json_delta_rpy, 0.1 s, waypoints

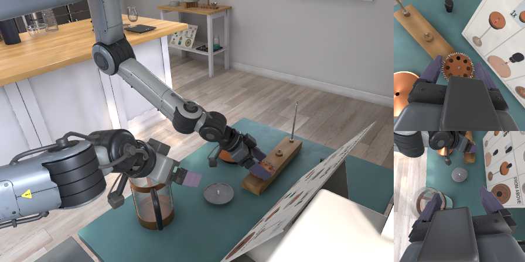R 276 55 214, 19 68 -71, 97 -26 0, 94. L 424 327 59, 67 25 -70, 35 -94 0, 80. Base. Camera 528 -390 636, -34 77 -53, 93 37 -6

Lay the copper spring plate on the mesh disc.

{"right": {"rotation": {"roll": -0.2, "pitch": 0.1, "yaw": -0.4}}, "left": {"position": {"x": -4.9, "y": -5.6, "z": 25.1}, "rotation": {"roll": 0.1, "pitch": 0.4, "yaw": 0.0}, "grip": 0.74}, "base": {"forward": -0.1, "left": -0.2, "turn_left": 0.0}}
